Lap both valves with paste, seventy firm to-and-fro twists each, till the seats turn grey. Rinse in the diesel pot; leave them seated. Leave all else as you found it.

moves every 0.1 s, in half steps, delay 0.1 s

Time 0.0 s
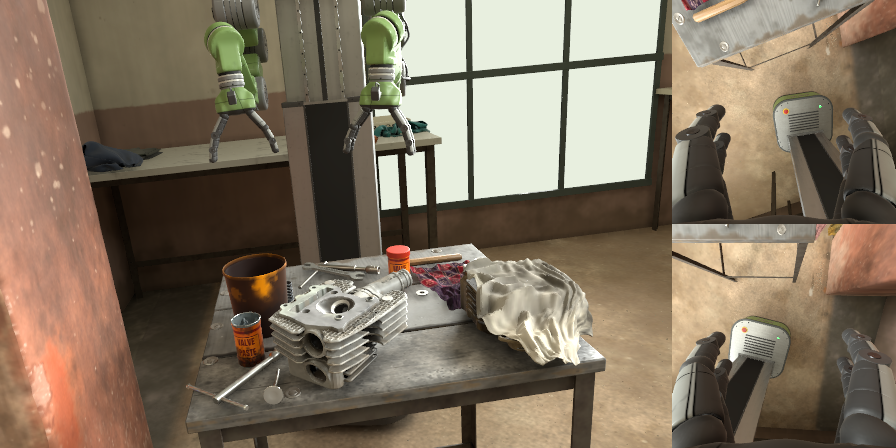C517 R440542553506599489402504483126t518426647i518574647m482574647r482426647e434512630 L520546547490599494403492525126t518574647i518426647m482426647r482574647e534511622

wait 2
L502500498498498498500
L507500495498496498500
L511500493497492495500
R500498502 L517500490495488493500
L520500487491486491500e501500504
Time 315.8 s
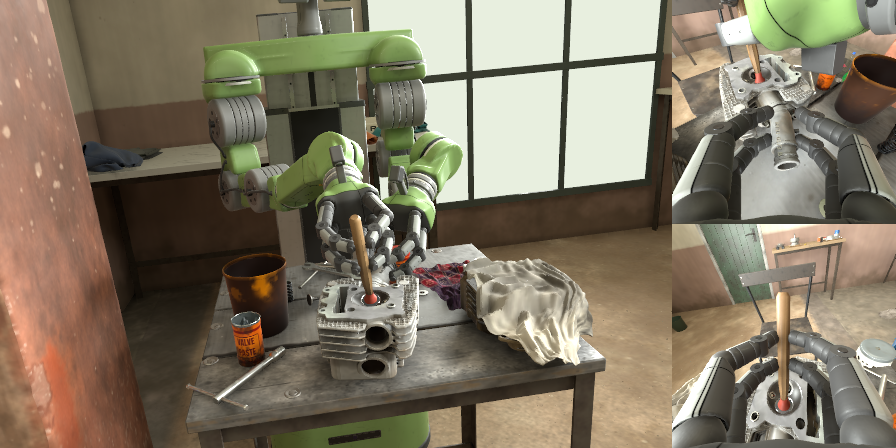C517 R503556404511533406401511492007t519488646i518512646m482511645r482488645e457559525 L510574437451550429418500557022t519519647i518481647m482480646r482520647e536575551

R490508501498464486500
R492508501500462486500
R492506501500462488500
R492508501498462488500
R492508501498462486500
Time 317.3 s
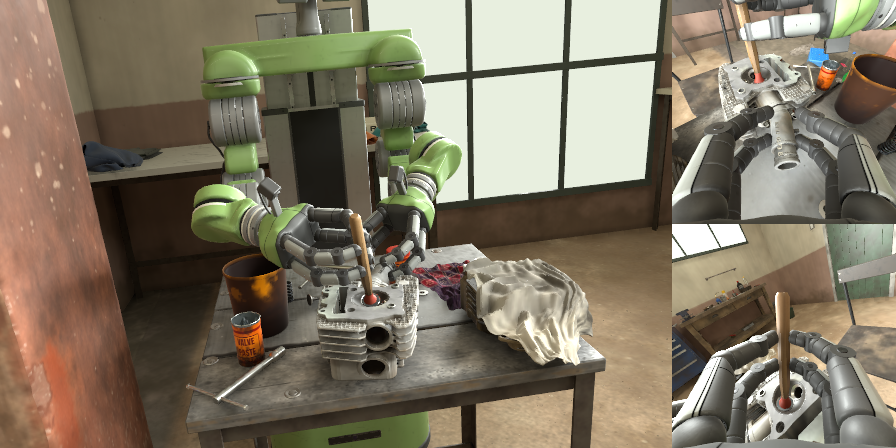C517 R502556404580514442441534427007t519488646i518511646m482511646r482488645e442565513 L510574437451551429418500557022t519519647i518481647m482480646r482520647e536575551

R501504506504536517500
R501504504504538517500
R501504504504538517500
R501504504504536517500
R501506504504536517500
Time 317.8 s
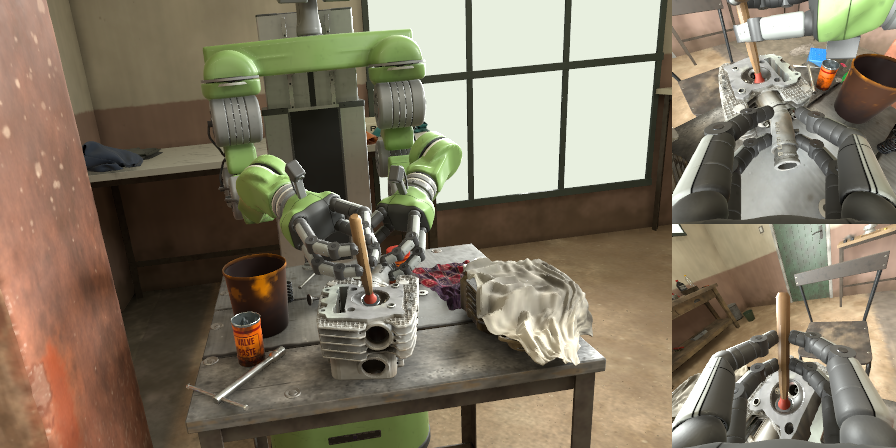C517 R503556404554524419416526452007t519488646i518512646m482511646r482488645e446563525 L510574437451550429418500557022t519519647i518481647m482480646r482520647e536575551

R502506502504538517500
R502506502504538517500
R502506502504538517500t499525486i501465478m501466478r501537476
R500506502504538517500
R500506502504536517500
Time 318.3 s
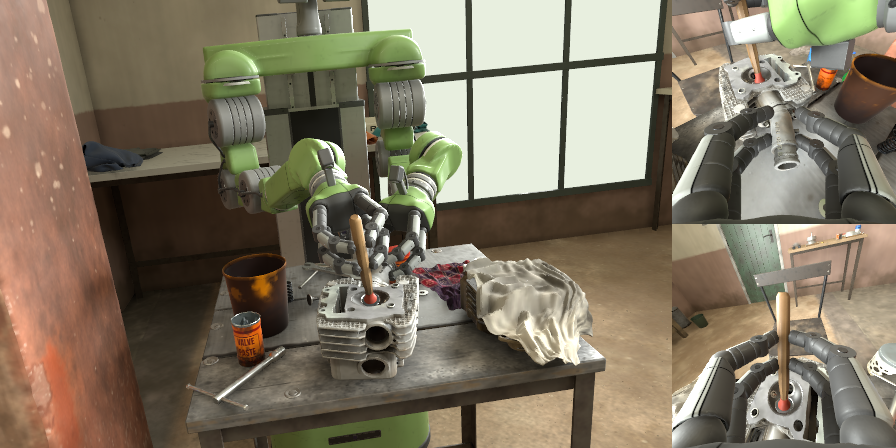C517 R503556404520532407402514484007t518488646i518512646m482511646r482488645e453560526 L510574437451551429418500557022t519519647i518481647m482480646r482520647e536575551

R498506502503524510500
Ri501465478m501466479r501537476
R496506501
hold
R496506501500498502500
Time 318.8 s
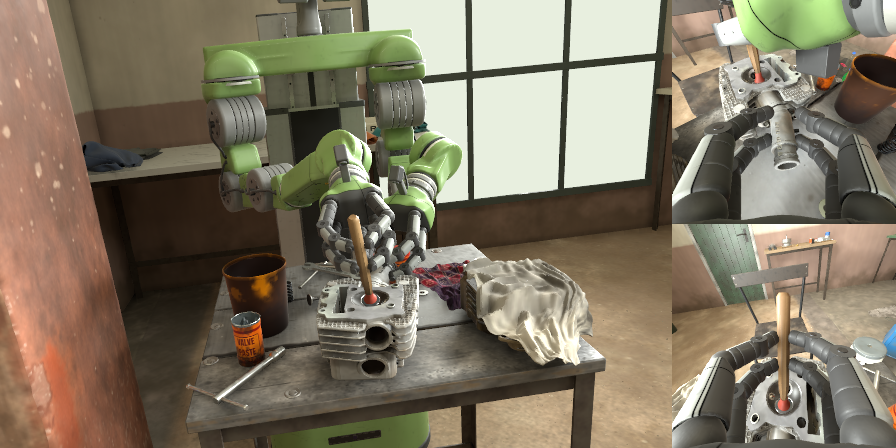C517 R503556404506533406400509497007t518488646i518512646m482511646r482488645e458559524 L510574437451550429418500557022t519519647i518481647m482480646r482520647e536575551

R494506501501484496500
R492508501499470490500
R490508501498464488500
R490508501498464488500
R492508501500462488500
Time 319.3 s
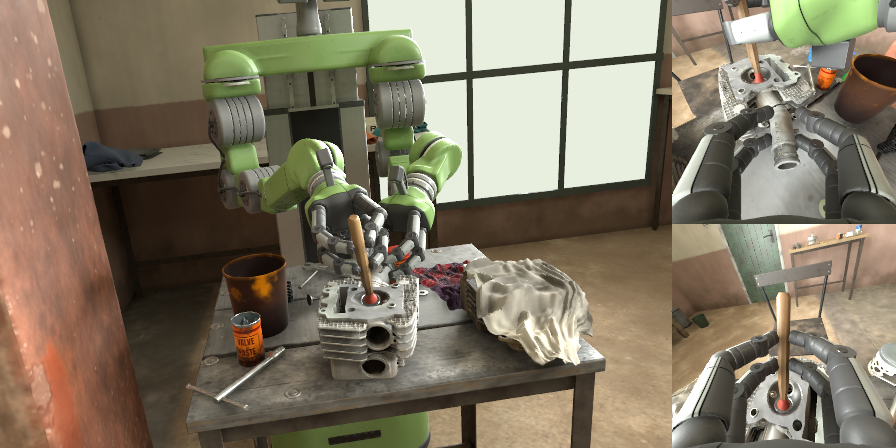C517 R503556404528530409404517477007t518488646i518512646m482511645r482488645e453560526 L510574437451550429418500557022t519519647i518481647m482480646r482520647e536575551

R492508501500462488500
R492508501498462486500
R492508501498462486500
R492508501498462488500
R492508501498460488500
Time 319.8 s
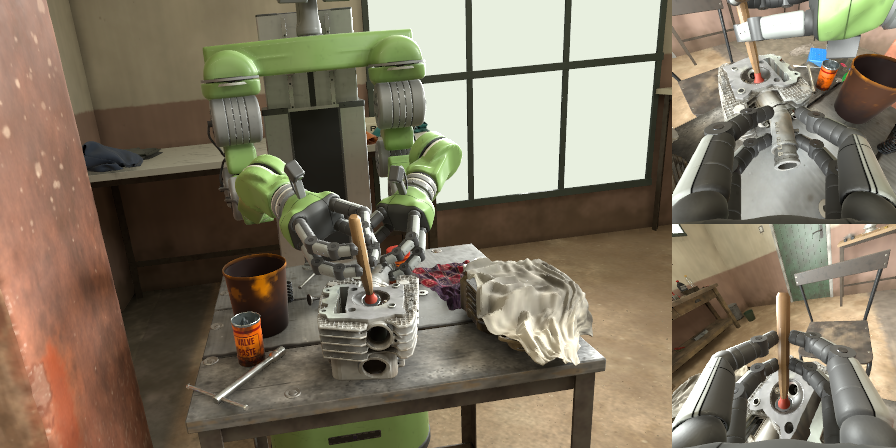C517 R502556404560523423420528446007t518488646i518512646m482511646r482488646e446563524 L510574437451550429418500557022t519519647i518481647m482480646r482520647e536575551

R492508499500460486500
R494508499500460486500
R494506501498460488500
R494506501497466490500
R495506503500492498500i501465478m501465477r501537475
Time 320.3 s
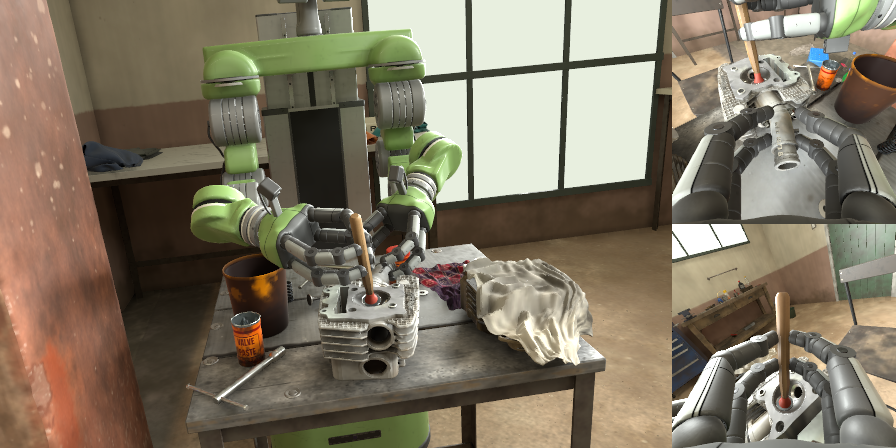C517 R502556404585511448448535422007t518488646i518511646m482511646r482488646e441565513 L510574437451551429418500557022t519519647i518481647m482480646r482520647e536575551

R497504506503520510500
R501504508504532517500
R501504508504536517500 Lm500534484
R501504506504536517500
R501504504506538517500
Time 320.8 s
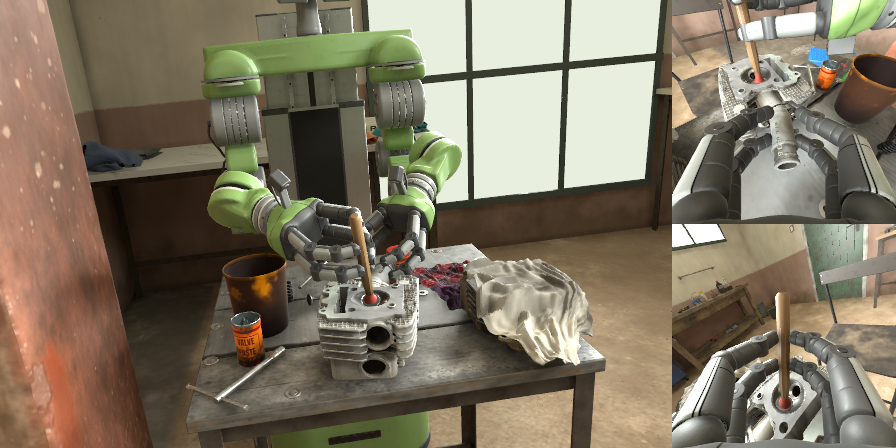C517 R502556404571518432430531436007t518488646i518512646m482511646r482488646e443565519 L510574437451550429418500557022t519519647i518481647m482480646r482520647e536575551

R499504504504538517500
R499504504504536517500
R501504504504536517500i501465478m501466478r501537475
R501506504504538517500
R502506502504538517500
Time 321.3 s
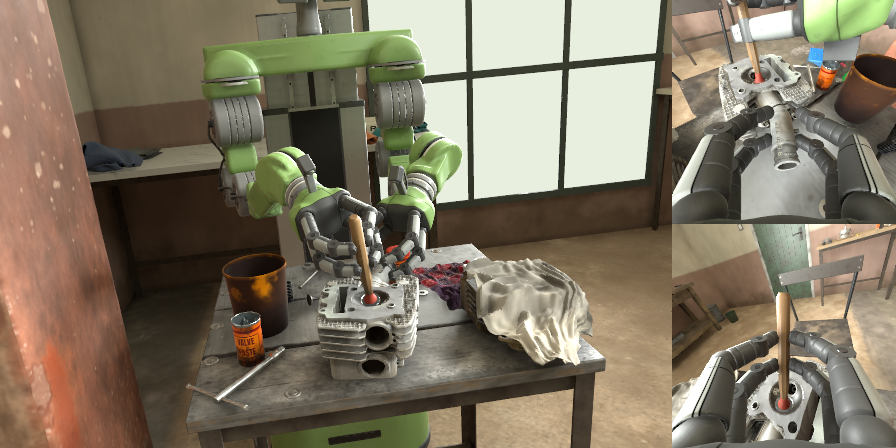C517 R503556404545527415411523461007t518489646i518512646m482511646r482488646e448561526 L510574437451550429418500557022t519519647i518481647m482480646r482520647e536575551

R502506502504538517500
R502506502503538519500
R500506502502534516500
R496506501499508504500
R492506501499480494500
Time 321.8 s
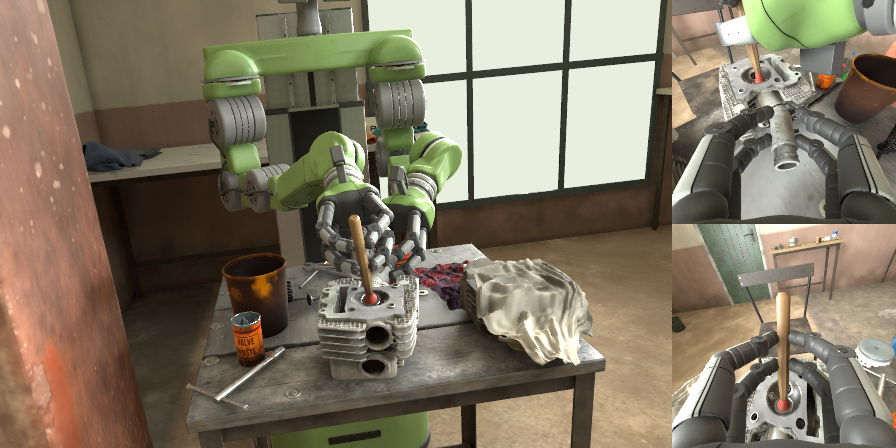C517 R503556404510533406401510493007t518488646i518512646m482511645r482488645e457559525 L510574437451550429418500557022t519519647i518481647m482480646r482520647e536575551

R490506501500466488500
R490506501500464488500
R492506501498462488500
R492508501498462486500
R492508501498462486500
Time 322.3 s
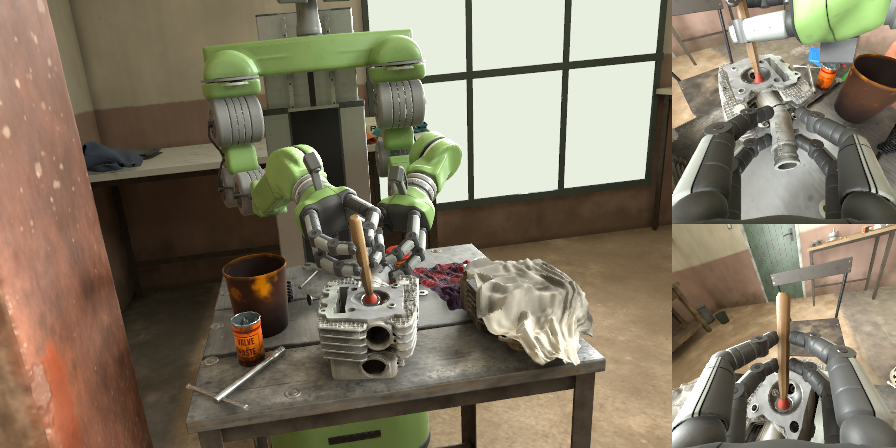C517 R503556404538529412408520467007t518488646i518512646m482511645r482488645e450561527 L510574437451550429418500557022t519519647i518481647m482480646r482520647e536575551

R492506501498462488500
R492506501498462488500
R492508501500462486500
R492508501500460486500
R494508501498460488500
